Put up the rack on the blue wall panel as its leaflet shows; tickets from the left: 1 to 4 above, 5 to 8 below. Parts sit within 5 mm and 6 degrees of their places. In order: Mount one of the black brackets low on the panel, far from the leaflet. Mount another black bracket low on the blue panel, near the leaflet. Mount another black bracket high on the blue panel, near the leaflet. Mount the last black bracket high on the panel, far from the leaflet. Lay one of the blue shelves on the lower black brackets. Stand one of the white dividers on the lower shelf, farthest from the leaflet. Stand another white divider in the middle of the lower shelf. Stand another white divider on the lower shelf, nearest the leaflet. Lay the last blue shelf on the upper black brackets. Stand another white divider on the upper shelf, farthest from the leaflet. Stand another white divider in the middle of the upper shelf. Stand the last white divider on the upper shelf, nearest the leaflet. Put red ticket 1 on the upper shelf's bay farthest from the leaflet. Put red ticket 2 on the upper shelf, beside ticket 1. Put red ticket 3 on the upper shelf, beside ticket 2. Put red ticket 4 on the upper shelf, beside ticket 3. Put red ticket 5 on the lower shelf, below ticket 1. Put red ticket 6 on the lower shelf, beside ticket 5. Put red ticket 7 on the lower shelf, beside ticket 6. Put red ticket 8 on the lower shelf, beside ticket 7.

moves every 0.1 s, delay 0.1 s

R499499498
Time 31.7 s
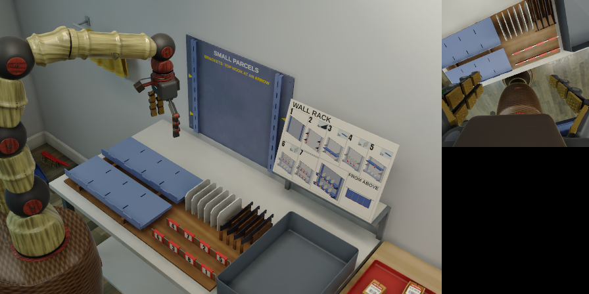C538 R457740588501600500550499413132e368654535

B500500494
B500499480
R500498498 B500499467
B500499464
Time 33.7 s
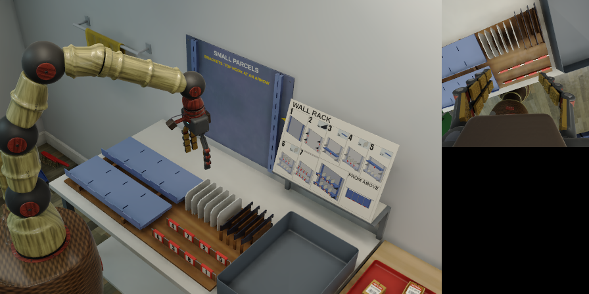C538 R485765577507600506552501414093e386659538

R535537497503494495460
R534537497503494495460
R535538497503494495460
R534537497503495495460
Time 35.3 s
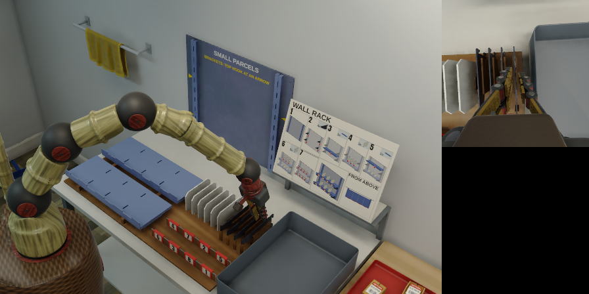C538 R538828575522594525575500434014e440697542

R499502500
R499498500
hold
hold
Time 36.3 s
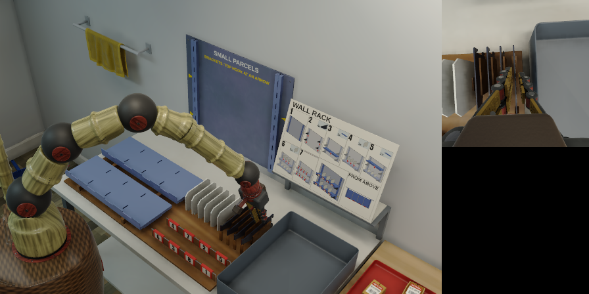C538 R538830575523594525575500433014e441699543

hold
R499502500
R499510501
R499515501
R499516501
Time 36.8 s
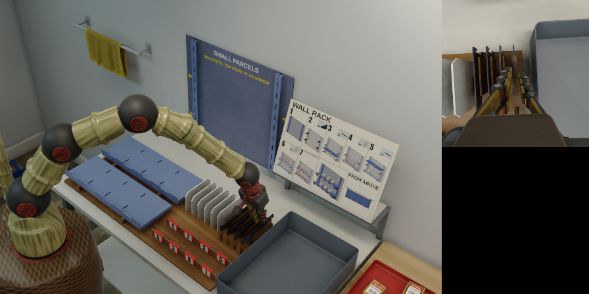C538 R538832575523594525575500433014e442700543

R499512501
R498508500
R498503499
hold
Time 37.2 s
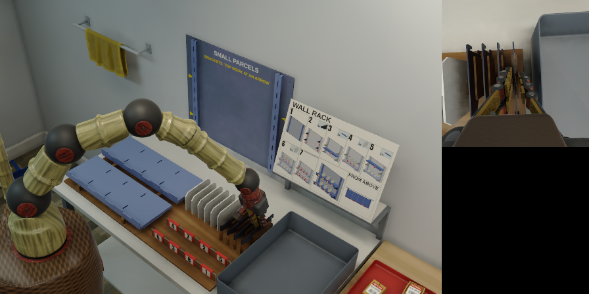C538 R538838575523594525575500433014e444704543

R499499500
hold
hold
R499498500500499500486
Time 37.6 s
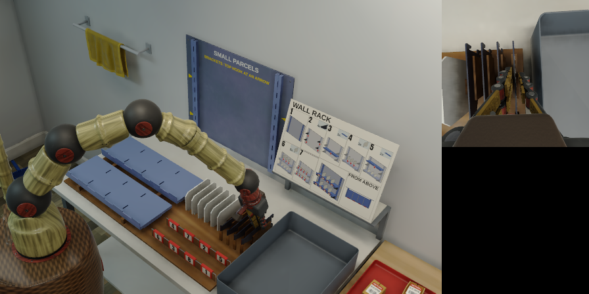C538 R538838575523594526575500433014e444704543

hold
hold
hold
hold
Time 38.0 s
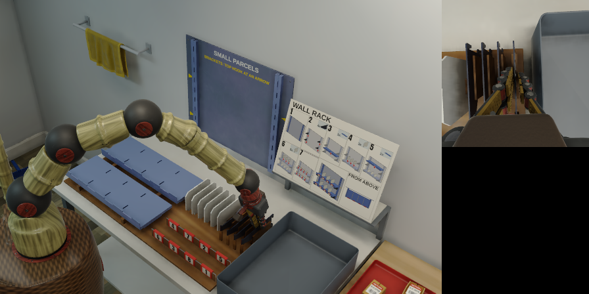C538 R538838575523594526575500434007e444704543

hold
hold
hold
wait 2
R499486499
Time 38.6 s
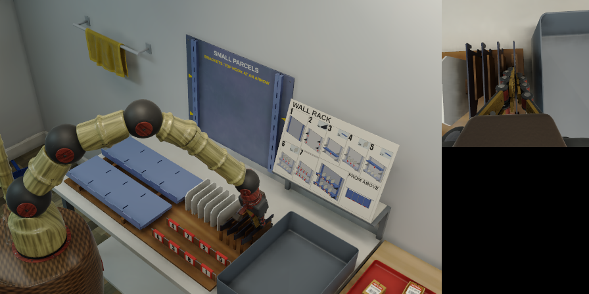C538 R538838575523594526575500434002e444704543

R499473499
R499457500
R499450500
R500446500
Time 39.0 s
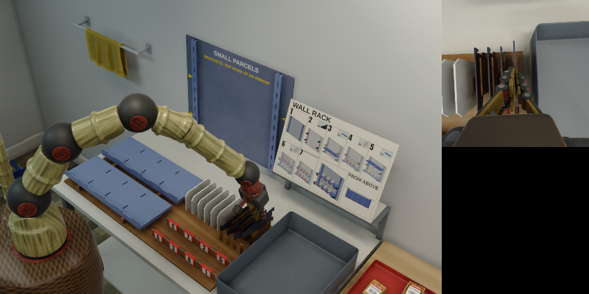C538 R538827575523594526575500434002e441699543

R498448502
R492457512
R486467525
R478482538500499500500
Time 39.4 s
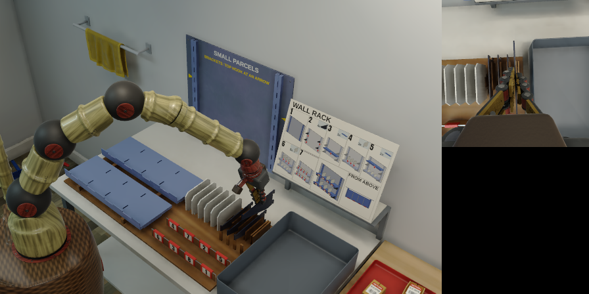C538 R536808578523594526575500434002e433689542

R474493547
R471500549500499500500
R473499549
R472499548501498500500
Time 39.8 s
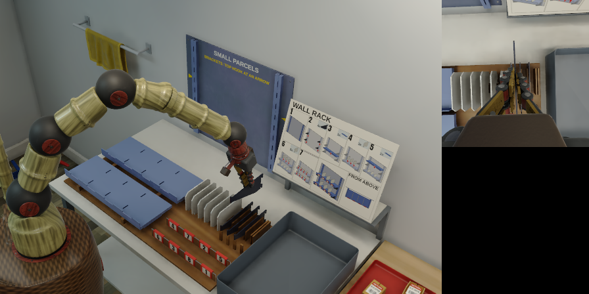C538 R526806597523594525576499435002e426684550

R472498547
R472498547
R473499547500499501500
R473500547
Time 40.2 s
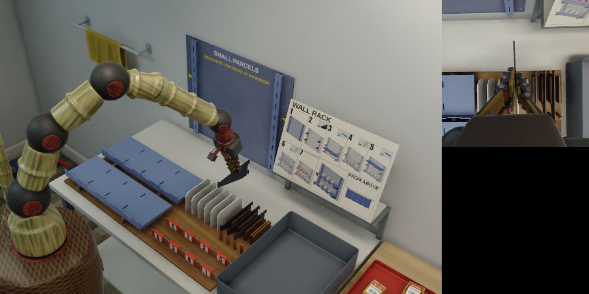C538 R515806618523594526577499436002e421683559

R473499547501498500500
R473499547
R472498547
R473499547501499500500
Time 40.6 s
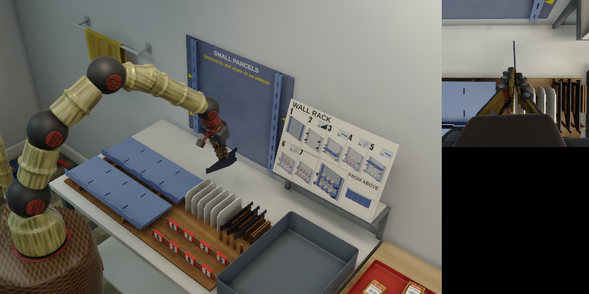C538 R504807639522594526578499437002e417684568

R473499547
R473500547500498500500
R473499547
R473499546
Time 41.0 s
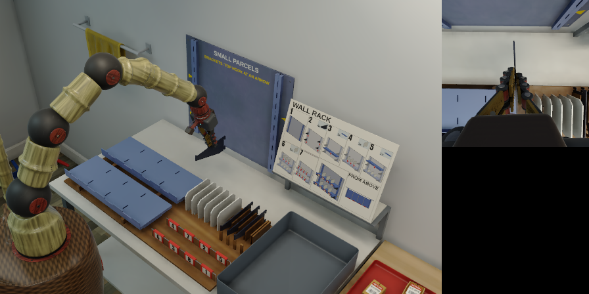C538 R492808660522594526579499439002e412686578

R473498546501499500500
R473498547
R472499547501499500500
R473500545501498500500
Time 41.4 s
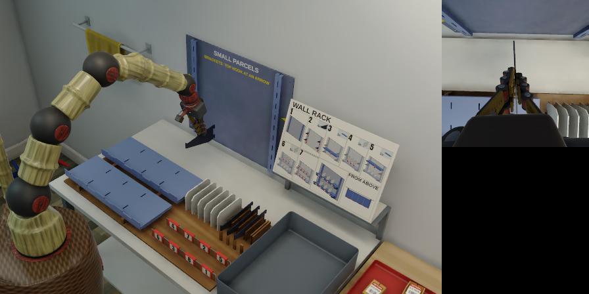C538 R481808680522594527579499439002e408691589

R475499543
R480498534
R486498523
R493497510
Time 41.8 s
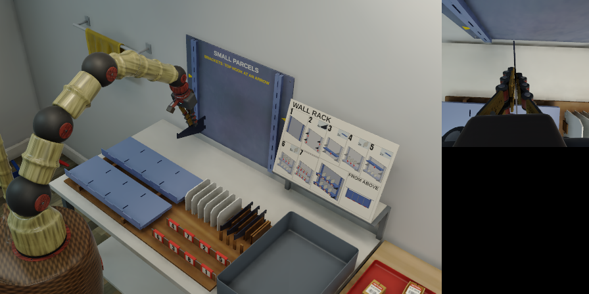C538 R472809697521594527580499440002e405696598

hold
hold
R500497498
hold
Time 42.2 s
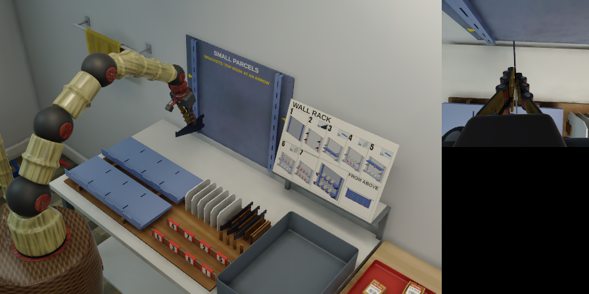C538 R471809699521594528580499441002e404697600

hold
hold
hold
hold
R496505505500495500500
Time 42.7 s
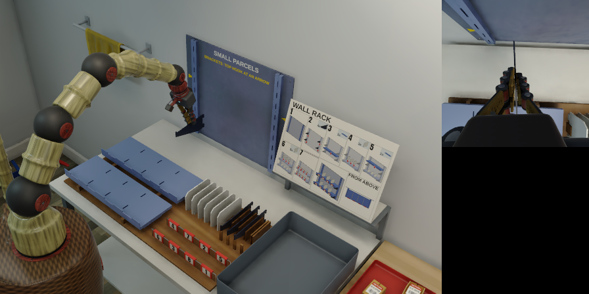C538 R471809699521594528580499441002e404697600

R492515514500490500500
R488526524500486500500
R486530530500483499500
R486529529501483499500
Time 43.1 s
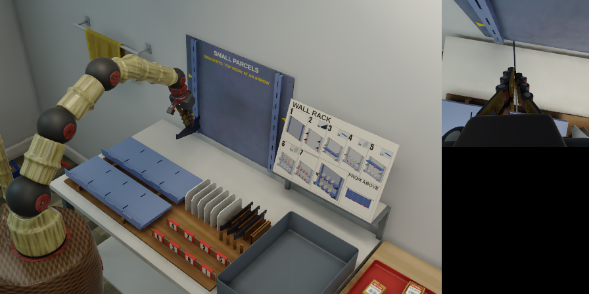C538 R468817706517594530589499454002e405703604

R488525525501485499500
R494516519501491500500
R498509513501496500500
R500502506
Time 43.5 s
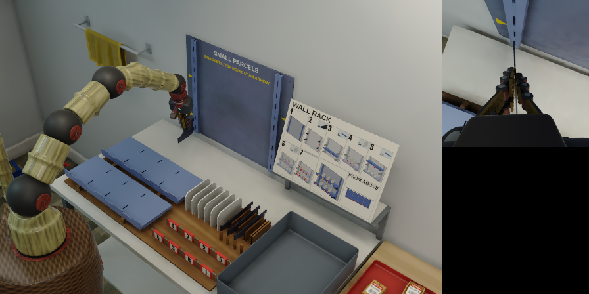C538 R464828717512594532595498470002e407716612

hold
hold
hold
hold
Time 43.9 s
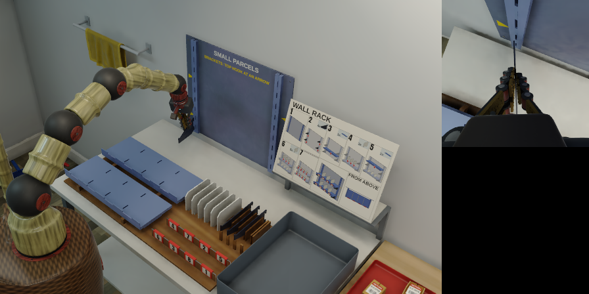C538 R464828718512594533595498470002e407717613

R500498499
R501498501
R502498504
R503498506
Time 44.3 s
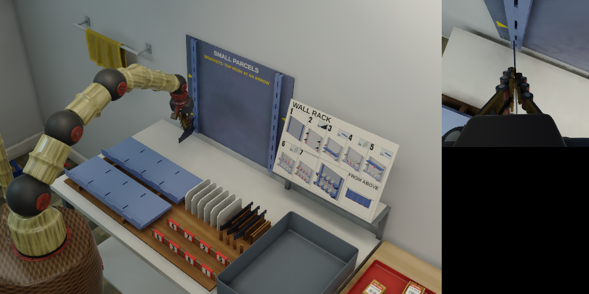C538 R465829719512594533595498470002e407718613

R502498504501499499500
R502497501
hold
R502496499
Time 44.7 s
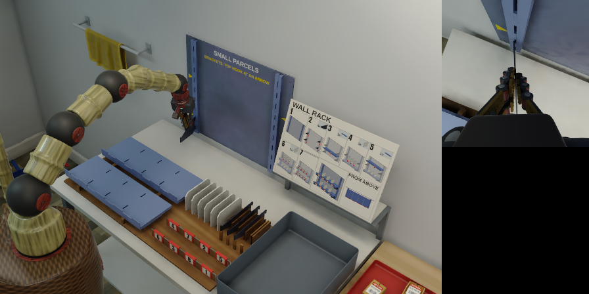C538 R466829720512594533596498471002e408720614

R502496499
R503496499501501499500
R503496499501501498500
R499496500500504498500
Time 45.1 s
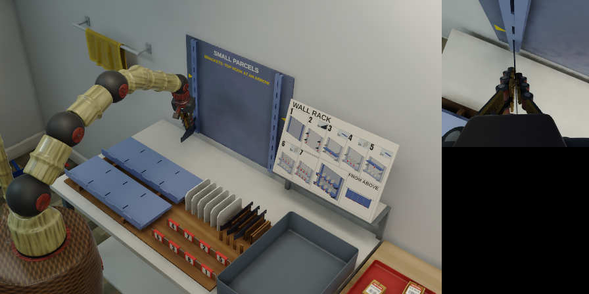C538 R466829720512594533596498471002e408721614

R494497502500512499500
R490497505500518500500
R488497506501519500500
R489497507501519501500
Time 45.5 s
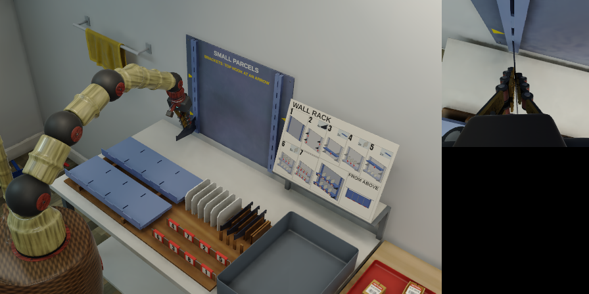C538 R463829722519594529589496454003e405720616

R489497508501519502500
R491496506501515502500
hold
R498496498501502500500
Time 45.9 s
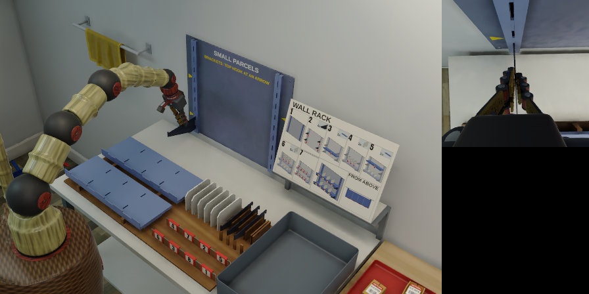C538 R460829726523594526576499435002e401723619

hold
hold
R501498501500500501500
R503499503499500502500
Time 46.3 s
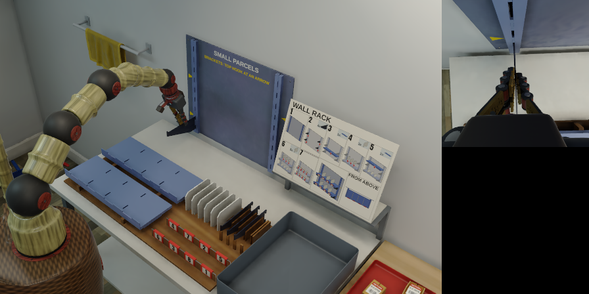C538 R460828725523594526575499434002e401722619

R503501503
R501504500
R500505499
R500506499
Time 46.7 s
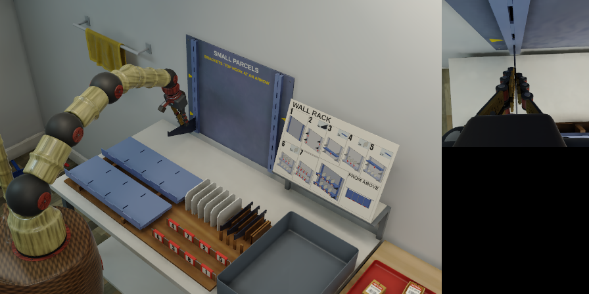C538 R461830727522594525575500434002e402726621

R500505499
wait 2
R500500499500500500510
R500500499500500500508
hold
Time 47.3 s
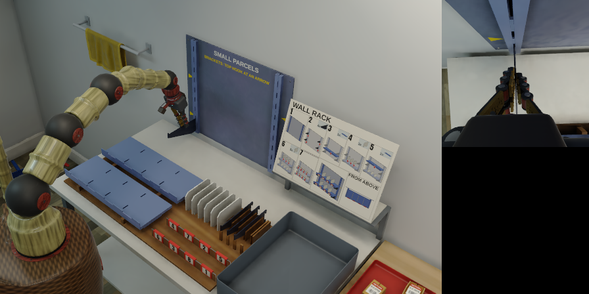C538 R461832727522594525575500434002e402727621

hold
hold
hold
hold
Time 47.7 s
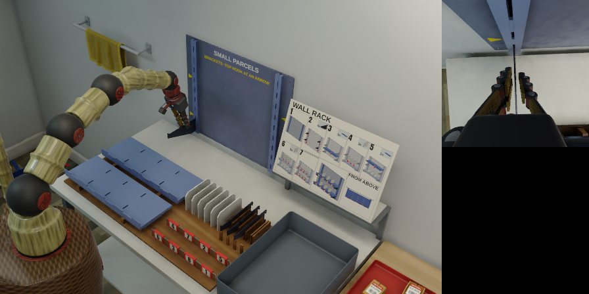C538 R461833727522594525575500434014e402728621

hold
R499498498
hold
hold
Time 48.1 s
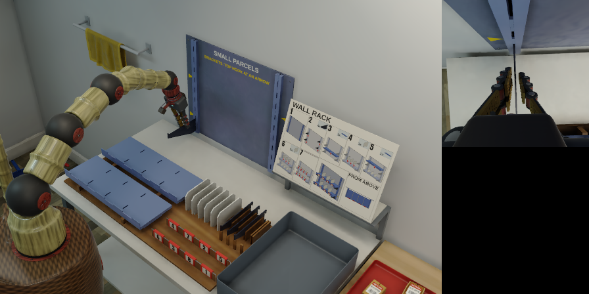C538 R461832727522594525575500434014e402727621

hold
hold
R499497497
hold
hold
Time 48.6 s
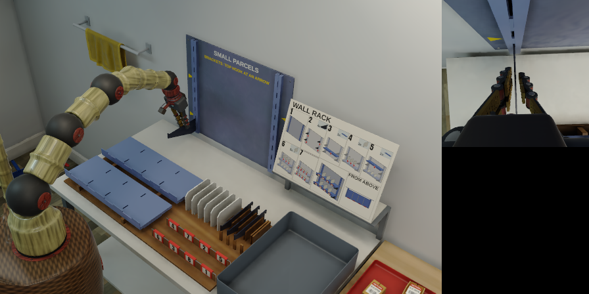C538 R461832727522594525575500434014e402727621

hold
R497487496
R496475492
R497466483
